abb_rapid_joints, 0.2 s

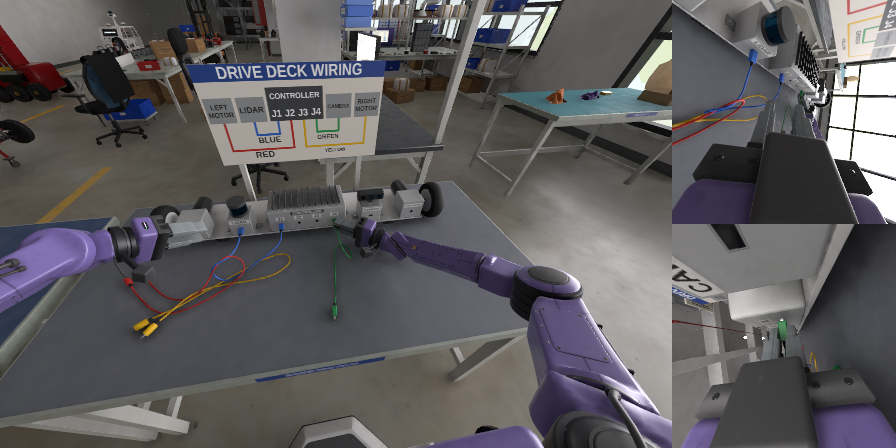R joints 71 45 83 78 48 -33 -45, 671 -108 862, 60 80 0, 0 -1 -100, 11. L joints 147 78 31 112 -35 -33 30, 562 258 993, 60 -65 -46, -1 -59 81, 27. Torso joints 657. Base. Camera 129 -13 1379, 72 -12 -68, -16 -99 0
T_ROB_R: MoveAbsJ [70.7,44.9,83.5,77.7,48.0,-32.6,-44.9], vmax, fine, tool0;
T_ROB_R: g_MoveTo 10.6;
T_ROB_L: MoveAbsJ [146.7,77.9,31.0,112.3,-34.9,-32.6,30.4], vmax, fine, tool0;
T_ROB_L: g_MoveTo 26.6;
Set_torso [657.2];
Set_base [0.0,0.0,0.0];

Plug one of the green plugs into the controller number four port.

T_ROB_R: MoveAbsJ [70.8,43.5,83.7,75.4,48.2,-32.7,-44.5], vmax, fine, tool0;
T_ROB_R: g_MoveTo 0.0;
T_ROB_L: MoveAbsJ [146.2,77.5,31.3,112.0,-34.4,-32.4,29.9], vmax, fine, tool0;
Set_base [0.2,0.0,0.0];
